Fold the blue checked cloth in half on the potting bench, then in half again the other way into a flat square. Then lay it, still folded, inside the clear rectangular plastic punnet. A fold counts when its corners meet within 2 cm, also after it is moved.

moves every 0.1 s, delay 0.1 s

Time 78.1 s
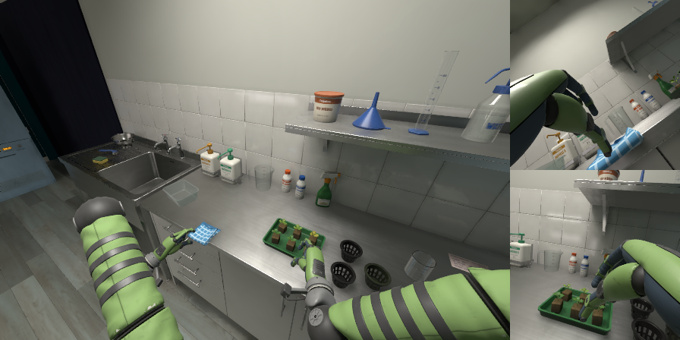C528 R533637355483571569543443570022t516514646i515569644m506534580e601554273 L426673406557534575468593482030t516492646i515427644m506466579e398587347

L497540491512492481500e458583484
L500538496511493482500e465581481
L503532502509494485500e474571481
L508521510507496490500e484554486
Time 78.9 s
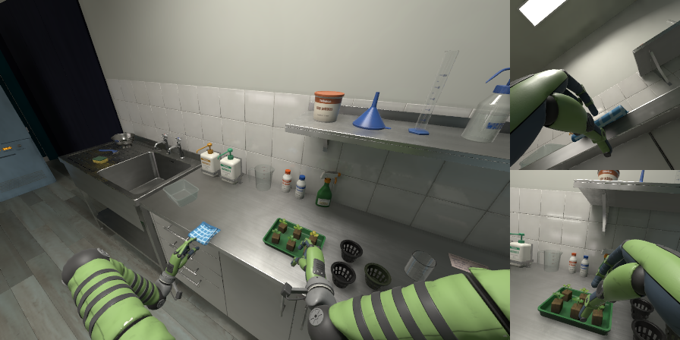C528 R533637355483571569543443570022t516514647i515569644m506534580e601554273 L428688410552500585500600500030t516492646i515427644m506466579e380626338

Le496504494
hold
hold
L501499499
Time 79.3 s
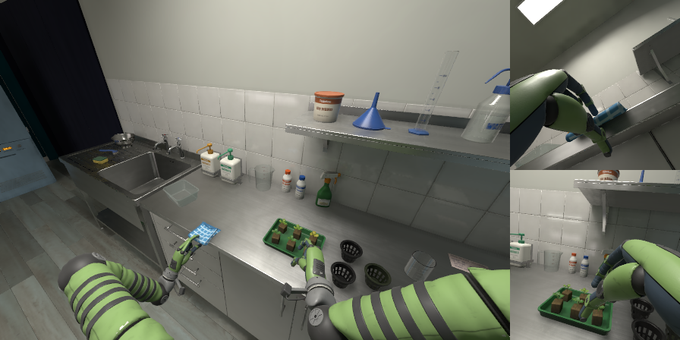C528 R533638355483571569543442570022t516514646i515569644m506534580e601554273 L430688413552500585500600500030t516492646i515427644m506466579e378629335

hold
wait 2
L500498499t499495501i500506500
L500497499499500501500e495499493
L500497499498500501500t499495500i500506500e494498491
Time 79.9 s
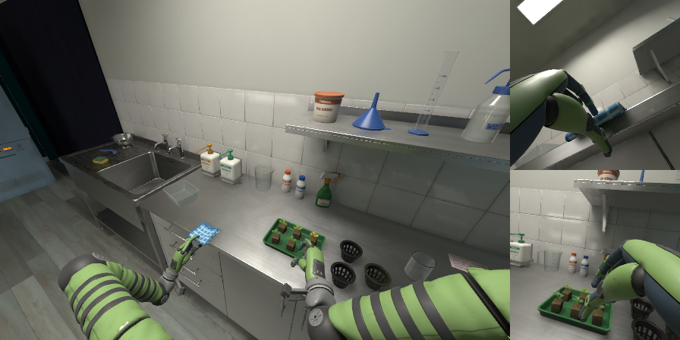C528 R533638355483571569543443570022t516514647i515569644m506534580e601554273 L430688413552500585500600500030t516492646i515428644m506466579e378629335

L500496498498500501500i500506500e492498488
L500496498498500501500t499497500i500506500
L500497498498500501500t499495500i500506500
L500496499498500502500t499495500i500506500
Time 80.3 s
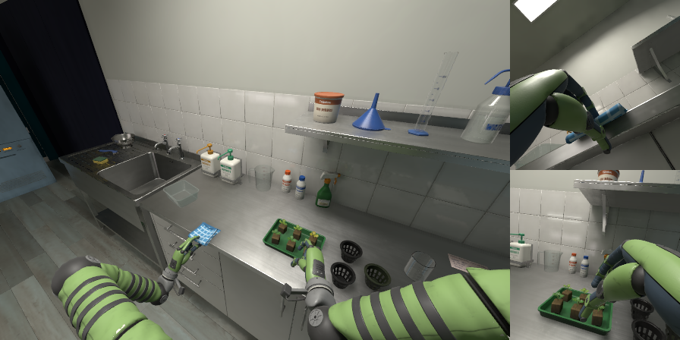C528 R533638355483571569543442570022t516514646i515569644m506534580e601554273 L430688413552503585499600497021t516488646i515437644m506465579e376628332

L500496499498500502500t499495500i500506500
L500497498t499495500i500506500
L500497498498500501500t499495500i500506499
L500496498498500501500t499495500i500506499
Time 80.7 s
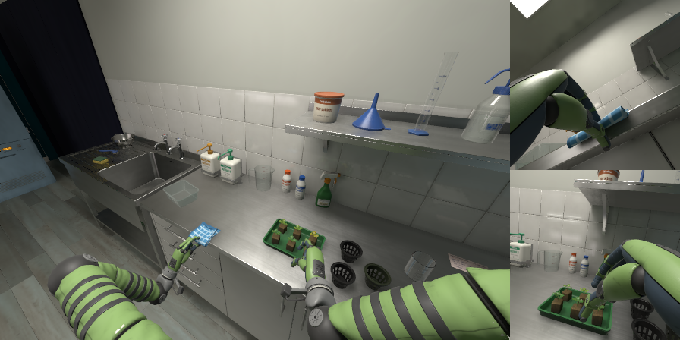C528 R533638355483571569543442570022t516514646i515569644m506534580e601554273 L430687413552506585497600495014t516484647i515444644m506465579e376626332

L500496499498500501500t498495500i500506500
L500496499498500501500t498495500i500505500
L500497499498500501500t499495500i500505500
L500497498498500501500t499495500i500506500
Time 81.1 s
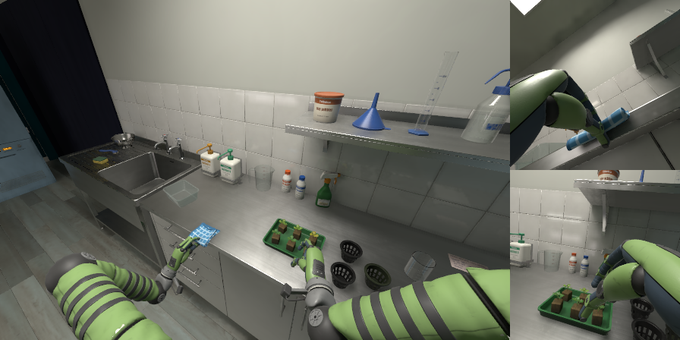C528 R533638355483571569543442570022t516514646i515569644m506534580e601554273 L430686413552508585496600493008t516480647i515450644m506465580e375623332

L500497498498500502500t499495500
L500496498498500502500t499495500i500506500
Li500506499
L501496499498500501500
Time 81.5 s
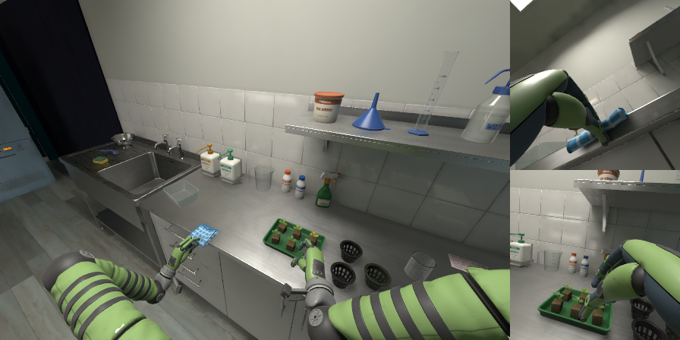C528 R533638355483571569543442570022t516514646i515569644m506534580e601554273 L430686413552512585494599490002t516477647i515454645m506465580e375621331

L501495499497500501500t499495499
L501489499495500503500
L501483500492500505500
L500475502488500508500t499496500i502508496
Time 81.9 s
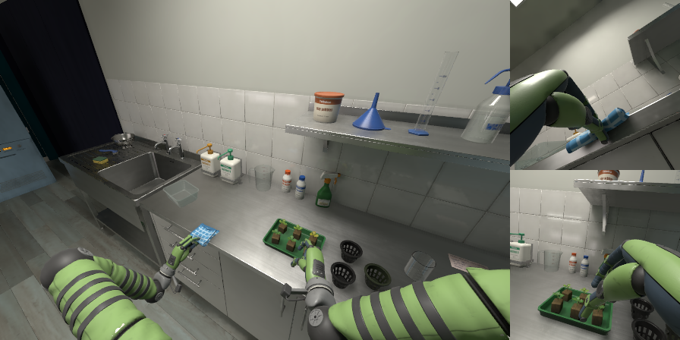C528 R533638355483571569543443570022t516514646i515569644m506534580e601554273 L430685413552515584492599487000t516474646i515456646m506465580e376617331

L501469504485500510500t499486500i503516492m500501498
L502464508482500511500t500477499i505524487m500500496
L503462511481500511500t500473498i505526485
L503460514480500512500m501500496
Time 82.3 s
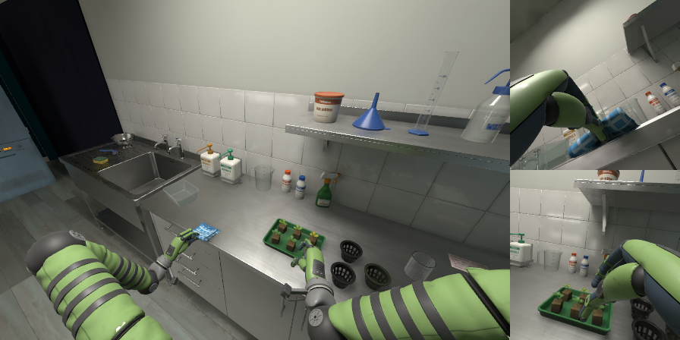C528 R533638355483571569543442570022t516514646i515569644m506534580e601554273 L430678414550530581484595474000t516474647i515457645m506465579e379597330

L503460516480500512500m501500496
L503459518480499512500
L501459520481497511500m500500496
L496460522483492508500
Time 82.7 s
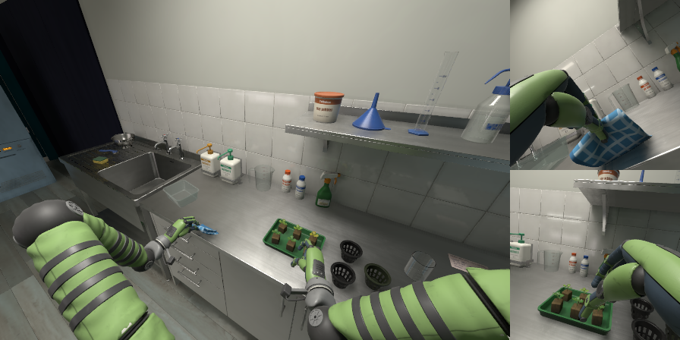C528 R533638355483571569543442570022t516514646i515569644m506534580e601554273 L431667418544555571472584453000t517473647i515457645m506465577e391571327

L491462524485487505500m500500496
L486466525489482503500m500500496
L484469525492479501500
L482472525493477500500m501500496
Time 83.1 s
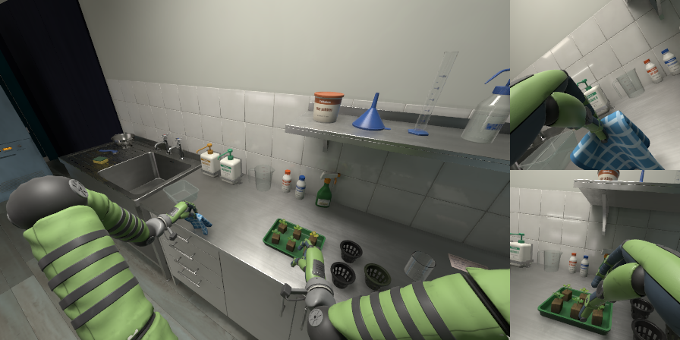C528 R533638355483571569543442570022t516514647i515569644m506534580e601554273 L427654427530572562472569433000t517473647i515457645m506464575e404555322

L481473525494477500500
L481473525494477500500m500500496
L481473525494477500500m500500496
L481474526494477499500
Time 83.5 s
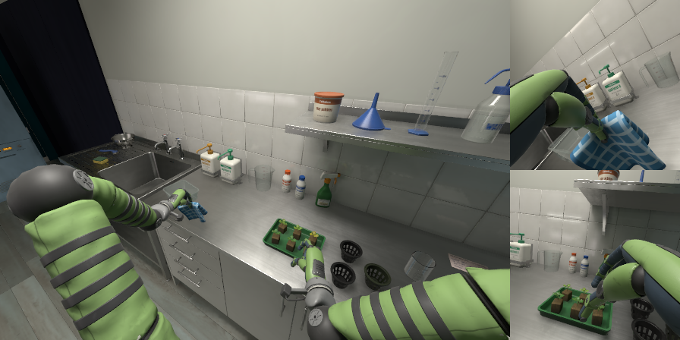C528 R533638355483571569543442570022t516514646i515569644m506534580e601554273 L420646436514577562491563423000t517473647i515457645m506464574e412548320

L481475528494477499500m500500496
L479480533495477500500
L477485539495478500500
L476492544495478500500m501500496
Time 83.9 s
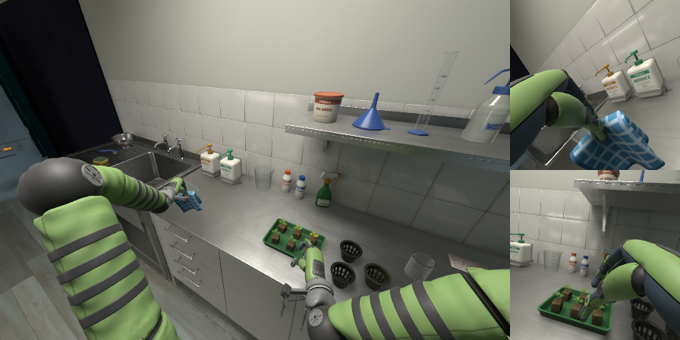C528 R533638355483571569543442570022t516514647i515569644m506534580e601554273 L413638446499582558512557419000t516473647i515457645m506464571e417546321

L474496548494479500500
L475499549494479500500e517523542
L476499548495480500500m500500496e520525544
L477500546495481500500
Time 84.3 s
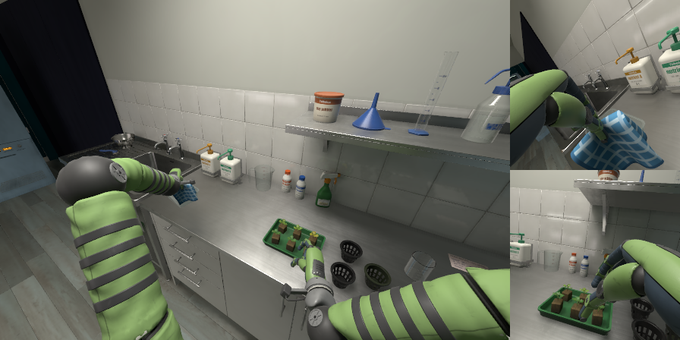C528 R533638355483571569543442570022t516514646i515569644m506534580e601554273 L403637461487585550532552421000t517473647i515457645m507464570e421550332

L477498545496482500500e521531545
L477498545496482501500e513538544
L477499544496482501500e506546544
L477500542495482501500e503553544
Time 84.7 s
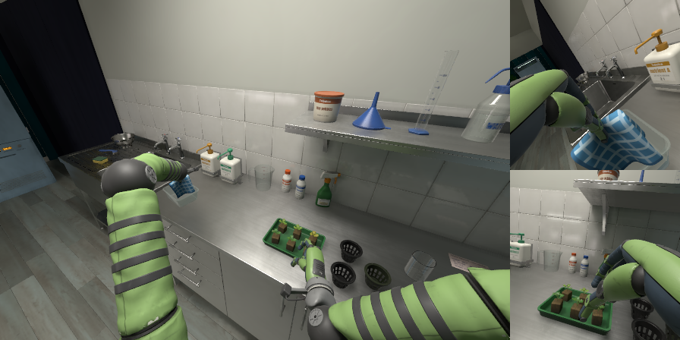C528 R533637355483571569543442570022t516514646i515569644m506534580e601554273 L396636474479588543547548426000t516473647i515457645m506464569e428560346

L477501540495483500500e505561545
L481500535496485500500
L484500528497488500500
L490499517
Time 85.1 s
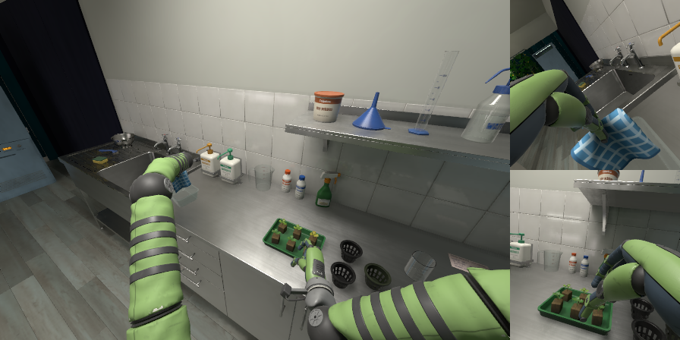C528 R533637355483571569543442570022t516514646i515569644m506534580e601554273 L388637488471590533561544434000t516473647i515457645m506464569e429578360

hold
hold
L500498498
hold
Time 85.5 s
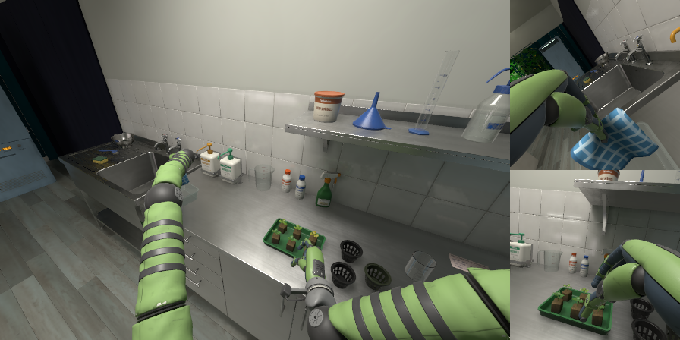C528 R533637355483571569543442570022t516514647i515569644m506534580e601554272 L385637494469591528566542438000t516473647i515457645m506464569e431589366

hold
hold
hold
hold
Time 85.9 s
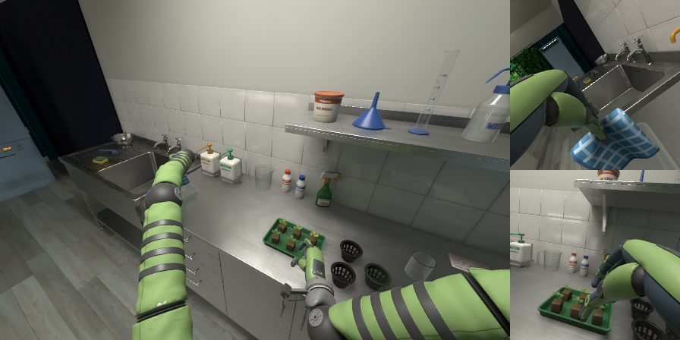C528 R533637355483571569543443570022t516514646i515569644m506534580e601554273 L385637494468591528566542438000t516473647i515457645m506464569e431589366

hold
hold
hold
hold
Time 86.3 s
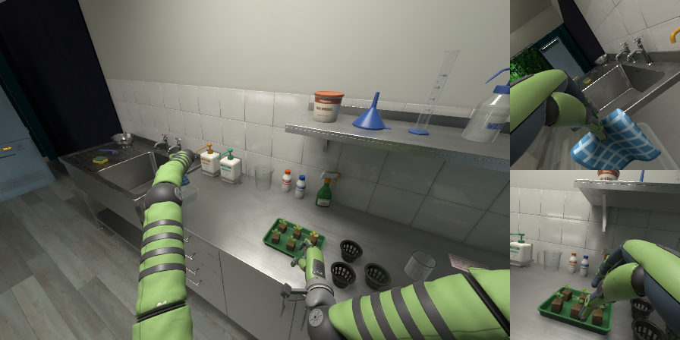C528 R533637355483571569543443570022t516514646i515569644m506534580e601554273 L385637494468591528566542438000t516473647i515457645m506464569e431589366

hold
hold
hold
hold
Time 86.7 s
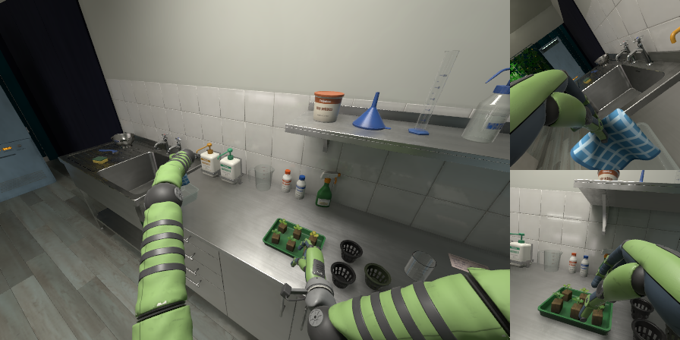C528 R533637355483571569543443570022t516514646i515569644m506534580e601554273 L385637494468591528566542438000t516473647i515457645m506464569e431589366

hold
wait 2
L495508502501499501500
L488518505502499502500
L481531510504500504500
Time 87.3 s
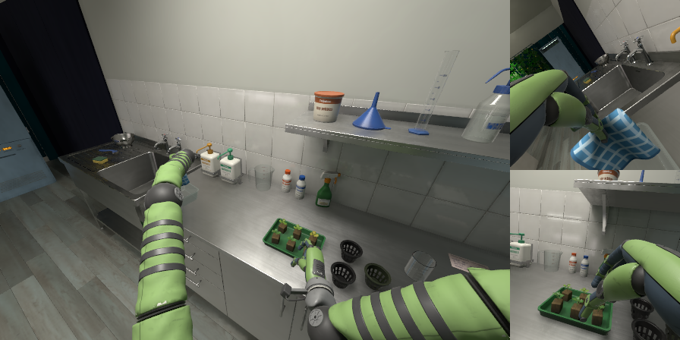C528 R533637355483571569543442570022t516514647i515569644m506534580e601554273 L385637495468590529566543438000t516473647i515457645m506464569e431589366

L476537512505500505500
L477539512505500505500
L482538509
L493534503502498501500
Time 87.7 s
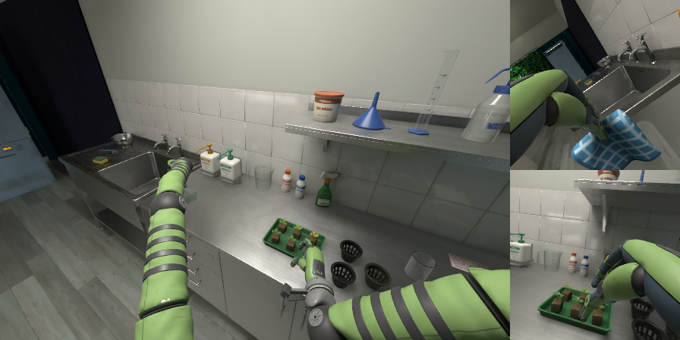C528 R533637355483571569543443570022t516514646i515569644m506534580e601554273 L378647498465588532565548440000t516473647i515457645m506464569e430602370

L503529497500497499500
L512524491499495498500
L517521489498495498500
L519520487498495497500
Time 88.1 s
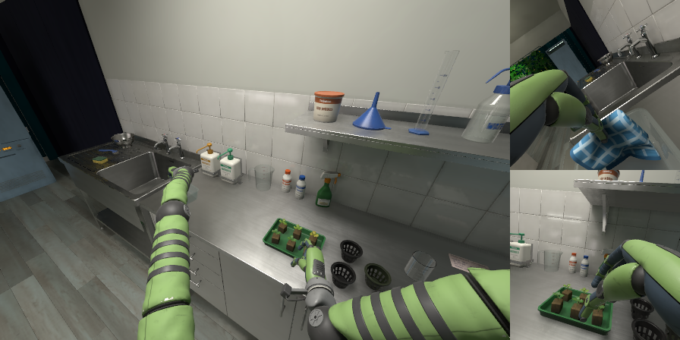C528 R533637355483571569543443570022t516514646i515569644m506534580e601554272 L376660500463587532566549443000t516473647i515457645m506464569e431610372

L519519487497495497500
L519517487497496497500
L518515487497496497500
L517513488498496497500
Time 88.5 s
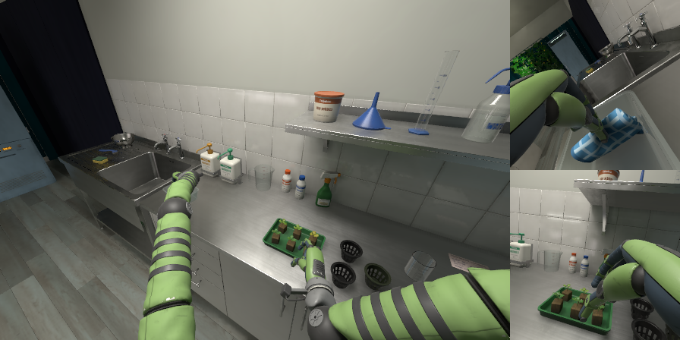C528 R533637355483571569543442570022t516514647i515569644m506534580e601554273 L382667496464589527571545445000t516473647i515457645m506464569e433607372

L516512488498497496500
L515512489497497496500
L514511489497497496500
L514511489497497497500
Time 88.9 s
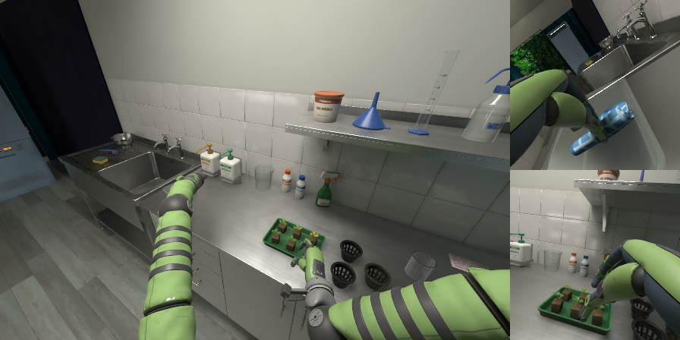C528 R533637355483571569543443570022t516514647i515569644m506534580e601554273 L388672492467591524574541447000t516473647i515457645m506464569e435604372

L513510490498498497500
L509506492498498498500
hold
hold
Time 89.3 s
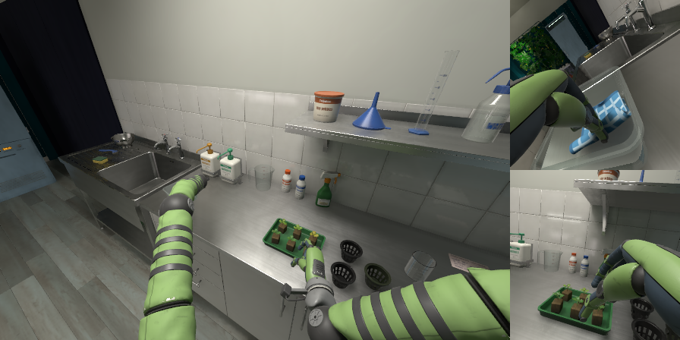C528 R533637355483571569543443570022t516514646i515569644m506534580e601554273 L392676489470593520577537448000t516473647i515457645m506464569e435603372

hold
hold
L503497496498501496500
L505497493496501493500
